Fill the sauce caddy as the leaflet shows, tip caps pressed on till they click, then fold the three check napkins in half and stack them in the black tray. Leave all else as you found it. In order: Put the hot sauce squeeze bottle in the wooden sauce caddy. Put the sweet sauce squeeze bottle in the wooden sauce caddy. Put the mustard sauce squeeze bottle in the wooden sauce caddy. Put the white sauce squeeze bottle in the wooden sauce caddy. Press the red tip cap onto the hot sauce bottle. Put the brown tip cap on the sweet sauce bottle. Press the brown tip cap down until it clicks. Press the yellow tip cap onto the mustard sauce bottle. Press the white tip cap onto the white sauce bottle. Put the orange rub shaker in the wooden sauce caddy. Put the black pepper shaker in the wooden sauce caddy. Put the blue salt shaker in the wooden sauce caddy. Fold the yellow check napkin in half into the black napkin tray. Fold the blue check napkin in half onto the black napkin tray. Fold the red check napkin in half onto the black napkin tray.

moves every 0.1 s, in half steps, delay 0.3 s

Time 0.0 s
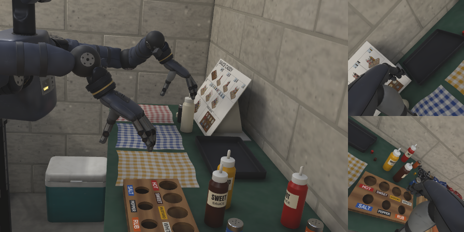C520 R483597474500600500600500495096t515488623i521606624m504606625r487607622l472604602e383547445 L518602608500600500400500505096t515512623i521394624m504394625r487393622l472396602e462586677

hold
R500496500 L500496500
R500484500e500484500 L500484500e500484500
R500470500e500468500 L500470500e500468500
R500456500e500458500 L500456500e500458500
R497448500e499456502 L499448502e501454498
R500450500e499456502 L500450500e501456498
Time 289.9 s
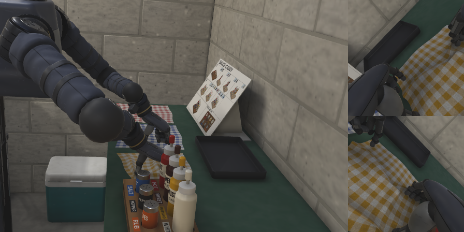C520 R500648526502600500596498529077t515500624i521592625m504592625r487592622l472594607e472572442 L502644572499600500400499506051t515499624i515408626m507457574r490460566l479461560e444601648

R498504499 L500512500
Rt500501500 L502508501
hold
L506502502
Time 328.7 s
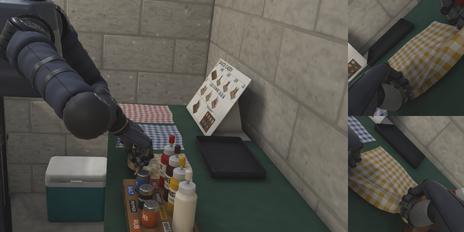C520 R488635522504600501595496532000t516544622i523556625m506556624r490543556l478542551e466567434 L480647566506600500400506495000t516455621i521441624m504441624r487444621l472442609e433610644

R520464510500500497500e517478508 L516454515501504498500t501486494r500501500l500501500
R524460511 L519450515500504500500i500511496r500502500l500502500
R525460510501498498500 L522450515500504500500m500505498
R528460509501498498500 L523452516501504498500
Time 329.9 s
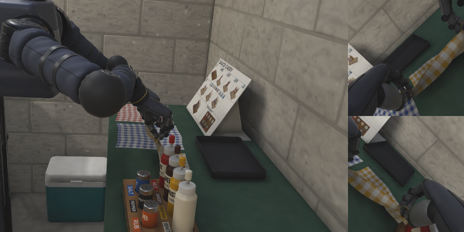C520 R502612528508600503594491532000t516544622i523556625m506556624r490543556l478542551e473556438 L493618575509600500400509503000t516455622i521441625m504442625r487446621l472444609e445597651

R524460509500500497500 L528452517
R524458509501498496500 L527450514500502497500
R524458509 L527450514500502497500
R521456509 L524450514501502496500
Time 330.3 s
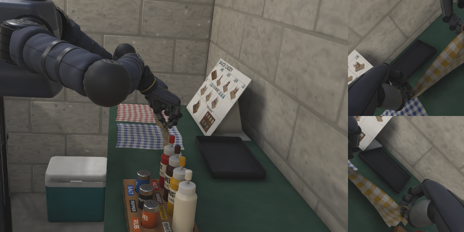C520 R508603530510599504594490533000t516544622i523556625m506556624r490543556l478542551e475551439 L499607578510600499401510505000t517455622i521441625m504442625r487446621l472444609e449592653

R521456509501500496500 L524450514501502496500
R520456510 L524450514498502496500
R520458510501498496500 L523450513498502496500
R519460508 L523454513501502496500e514470508
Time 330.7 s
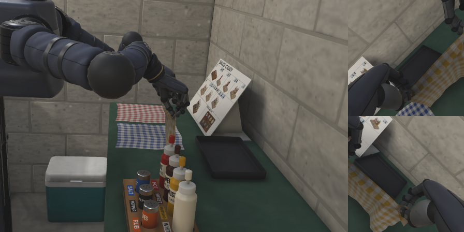C520 R513594532511599504593488534000t516544622i523556625m506556624r490543556l478542551e476547441 L505597581512599499401512507000t516455622i521441625m504442625r487446621l472444609e453586654

R518464506501500498500 L521458512
R516468505502500497500e502480507 L517462511500502497500
R513472506 L515468510
R512474504 L513472510500500497500
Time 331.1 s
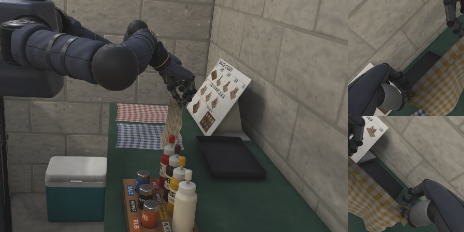C520 R517585535514599505593485535000t516544622i523556625m506556624r490543556l478542551e478543442 L510586584515599498401515509000t516455622i521441625m504442625r487446621l472444609e456581655

R510480503500500497500 L511474509500500497500
R506486502 L508482506
R504490501 L505490504t501485493
Lm500505498
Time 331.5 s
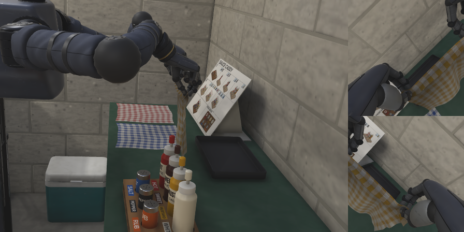C520 R521578536515599506592483534000t516544622i523556625m506556624r490543556l478542551e479539444 L514579586517599498402517509000t517455622i521441625m504442625r487446621l472444609e459577655

hold
hold
hold
hold
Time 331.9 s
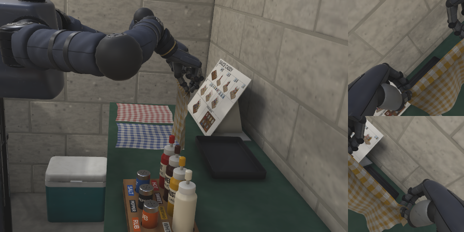C520 R522576537516598506592482535000t516544622i523556625m506556624r490543556l478542551e479539444 L515576587517599498402517510000t517455622i521441625m504442625r487446621l472444609e459576655

hold
hold
hold
hold
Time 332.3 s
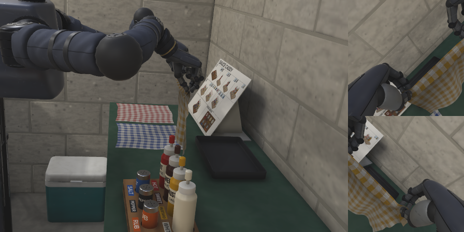C520 R522576537516598506592482535000t516544622i523556625m506556624r490543556l478542551e479539444 L515576587517599498402517510000t517455622i521441625m504443625r487446621l472444609e459576655

hold
hold
hold
hold
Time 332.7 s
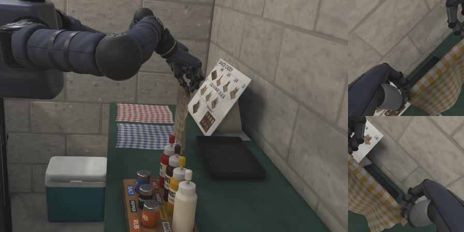C520 R522576537516598506592482535000t516544622i523556625m506556624r490543556l478542551e479539444 L515576587517599498402517510000t517455622i521441625m504443625r487446621l472444609e459576655

hold
hold
hold
hold
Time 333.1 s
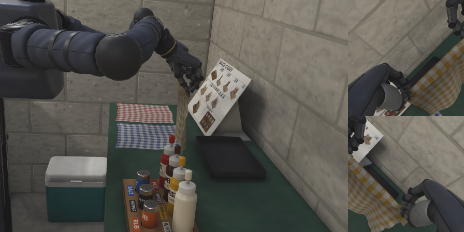C520 R522576537516598506592482535000t516544622i523556625m506556624r490543556l478542551e479539444 L515576587517599498402517510000t517455622i521441625m504443625r487446621l472444609e459576655

hold
hold
hold
R504502501 L503502502
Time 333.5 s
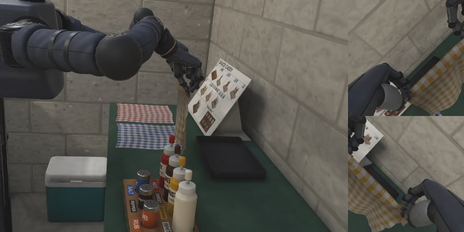C520 R522576537516598506592482535000t516544622i523556625m506556624r490543556l478542551e479539444 L515576587517599498402517510000t517455622i521441625m504443625r487446621l472444609e459576655

R509504502 L508504506
R512508504499500502500 L511508509
R514510508 L514510511
R518512509 L517512514
R521512512499502502500 L520512516500498503500
